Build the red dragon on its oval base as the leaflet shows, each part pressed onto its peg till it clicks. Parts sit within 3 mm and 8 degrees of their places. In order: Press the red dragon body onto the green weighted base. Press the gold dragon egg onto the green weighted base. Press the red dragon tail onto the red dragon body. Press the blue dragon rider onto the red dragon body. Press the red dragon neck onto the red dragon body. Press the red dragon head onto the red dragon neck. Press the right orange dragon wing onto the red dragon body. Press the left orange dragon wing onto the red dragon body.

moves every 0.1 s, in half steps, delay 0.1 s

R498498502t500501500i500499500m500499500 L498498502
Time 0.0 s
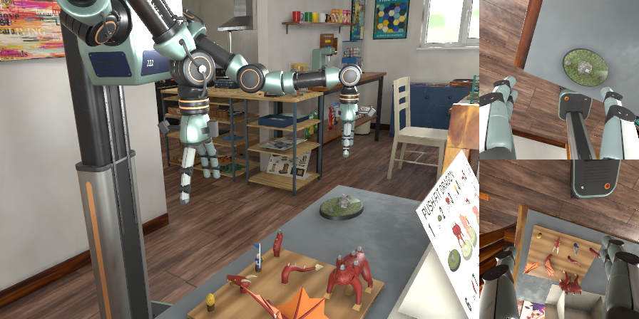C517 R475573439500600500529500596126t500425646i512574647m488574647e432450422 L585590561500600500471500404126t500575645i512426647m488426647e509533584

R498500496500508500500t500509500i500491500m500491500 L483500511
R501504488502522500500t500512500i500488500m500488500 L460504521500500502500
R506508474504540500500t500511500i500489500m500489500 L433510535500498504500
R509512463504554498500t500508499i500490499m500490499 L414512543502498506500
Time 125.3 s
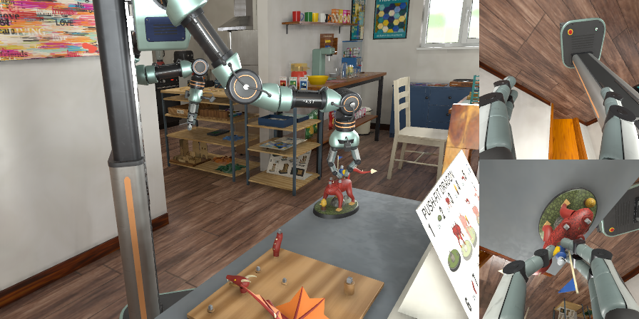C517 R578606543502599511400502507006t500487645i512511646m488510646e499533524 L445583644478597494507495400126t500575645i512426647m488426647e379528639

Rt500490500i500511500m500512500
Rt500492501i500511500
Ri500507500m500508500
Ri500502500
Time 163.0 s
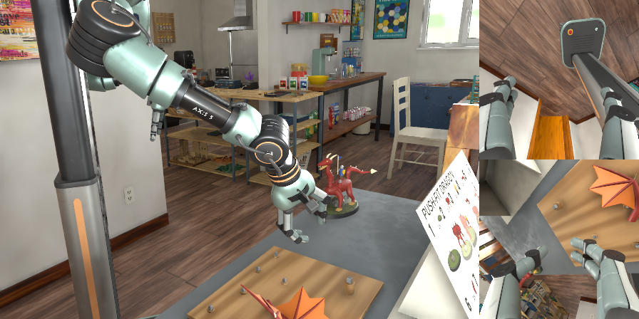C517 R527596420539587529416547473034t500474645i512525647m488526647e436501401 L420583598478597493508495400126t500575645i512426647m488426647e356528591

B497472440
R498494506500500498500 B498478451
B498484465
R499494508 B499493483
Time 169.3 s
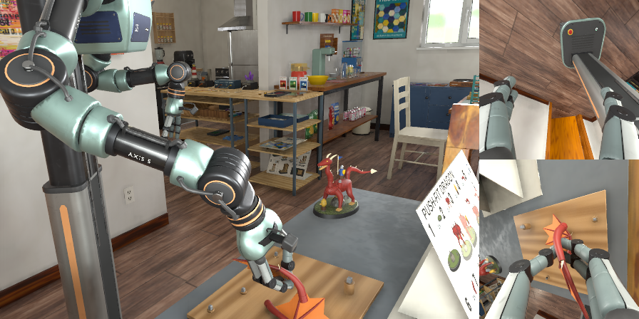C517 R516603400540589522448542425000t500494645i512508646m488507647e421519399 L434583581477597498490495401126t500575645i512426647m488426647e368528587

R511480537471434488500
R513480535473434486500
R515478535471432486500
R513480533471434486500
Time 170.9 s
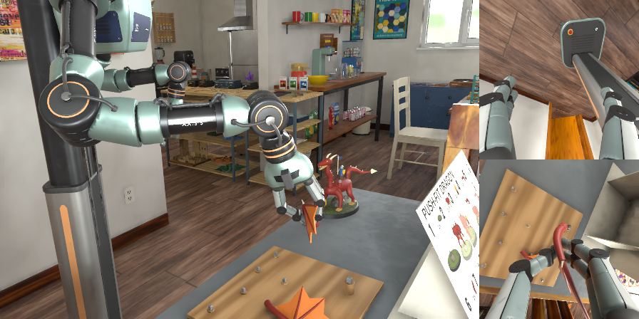C517 R530587425535593513594465496000t500494645i512508646m488507647e431531413 L434583581477597498490495401126t500575645i512426647m488426647e368528587

R518478520467434489500
R518478520465434491500
R517478517464436493500t500519489i500484492m500483491
R517478517464436493500
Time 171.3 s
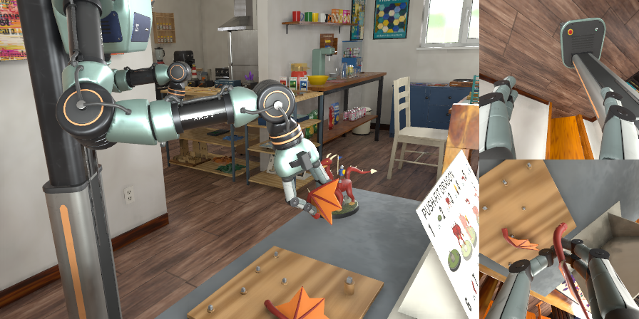C517 R534583429536593507580465549000t500494645i512508646m488507647e435534419 L434583581477597498490495401126t500575645i512426647m488426647e368528587

R519478518464434493500
R519478516462434495500
R519478514462436497500
R517478513462438499500
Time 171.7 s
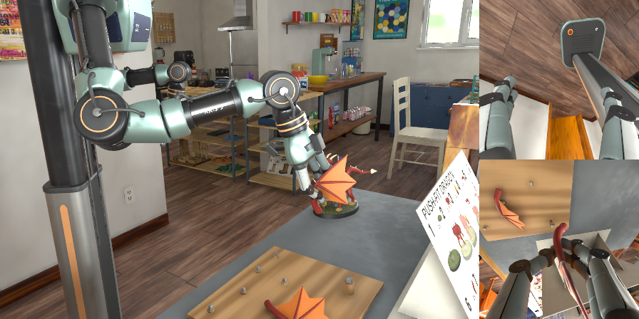C517 R539578432538592500545481587000t500494645i512507646m488507646e439537426 L434583581477597498490495401126t500575645i512426647m488426647e368528587

R515476513460436499500
R515478511460436499500
R515478511460438501500
R513476511460438503500
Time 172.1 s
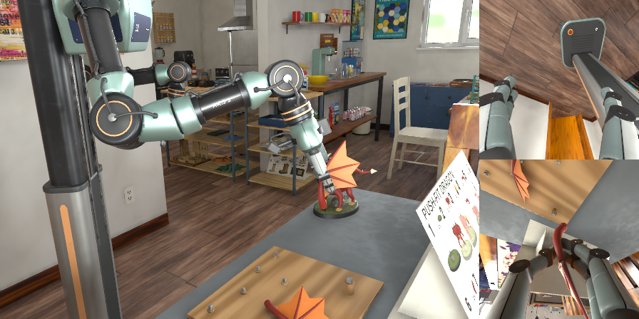C517 R543574434541591492500509600000t500494645i512507646m488507646e442539433 L434583581477597498490495401126t500575645i512426647m488426647e368528587

R511476509457438505500
R513476507457440505500
R511478507461444507500
R505482506465454507500
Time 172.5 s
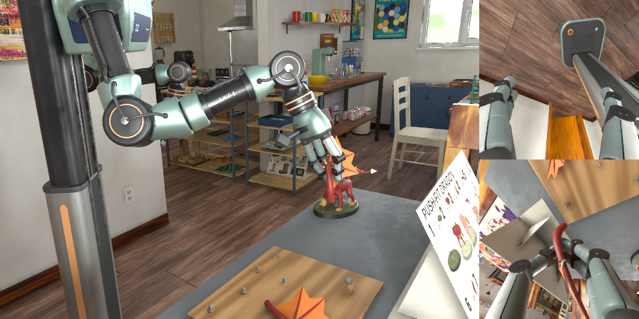C517 R546569435543589483456537582000t500494645i512507646m488507646e445540440 L434583581477597498490495401126t500575645i512426647m488426647e368528587

R504486504476466504500
R500490502486480503500
R498494500492492501500
R498496500498498500500
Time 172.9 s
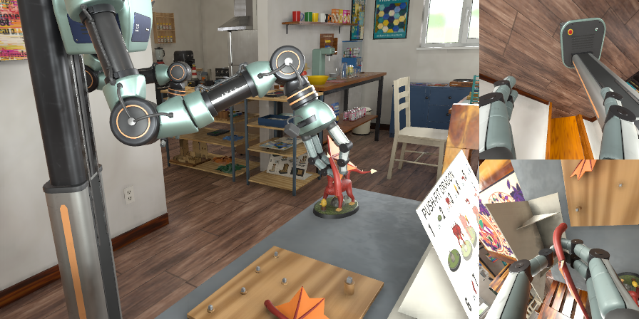C517 R547567436544587478439547563000t500494645i512507646m488507646e446541443 L434583581477597498490495401126t500575645i512426647m488426647e368528587

hold
R498498500500500500500
hold
B500500503
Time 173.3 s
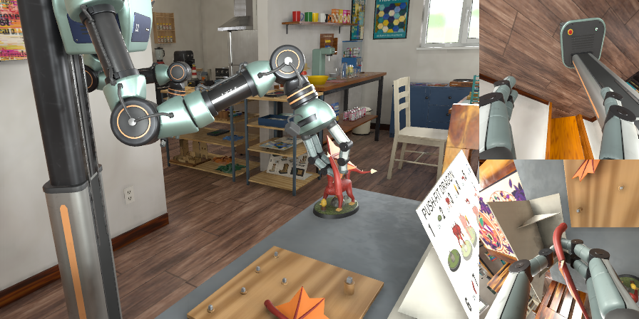C517 R547567436544587478438547563000t500494645i512507646m488507646e446541443 L434583581477597498490495401126t500575645i512426647m488426647e368528587

B500500511
B500500523
B501500536
B501500547
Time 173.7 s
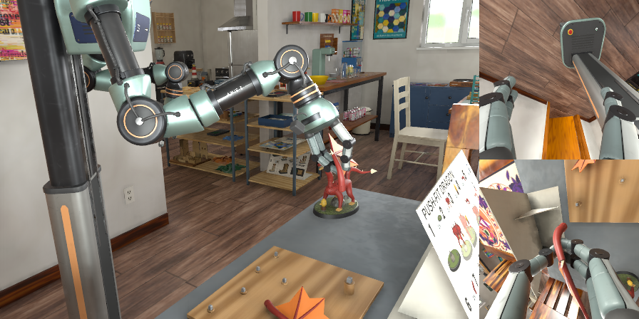C517 R552567445545587481434547559000t500494645i512507646m488507646e451541446 L430583583477597496496495400126t500575645i512426647m488426647e364528585

B501500557
B501500565
B501501572
B501501577
